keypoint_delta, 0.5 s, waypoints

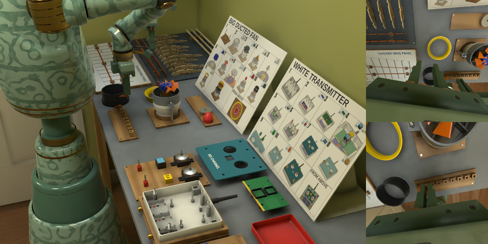R -222 762 1579, 0 100 -1, 31 -1 -95, 5. L -136 664 1768, 1 100 -1, 6 -1 -100, 28. Base. Camera 859, -2 49 87, 100 3 0

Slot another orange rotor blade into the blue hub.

R582432485496500502503500495 L500500500
